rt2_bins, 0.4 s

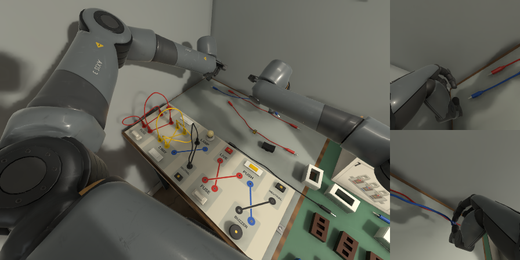R 687 -56 872, -11 -15 -98, 85 -52 -2, 0, tips 17 34 108, 25 55 109, 6 45 63, -14 42 56. L 777 283 883, 5 17 -98, -100 4 -5, 10, tips 17 -28 107, 26 -64 109, 6 -44 75, -13 -40 67. Base. Head 28 52. Camera 132 35 1329, 53 29 -79, 47 -88 -1

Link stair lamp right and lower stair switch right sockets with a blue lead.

0 128 128 128 128 128 128 255 128 128 128 128 128 128 128 128 128 128 128 128 128 122 122 153 122 127 229 128 128 128 128 128 128 128 128 128 128 128 128 128 128 128 128 128
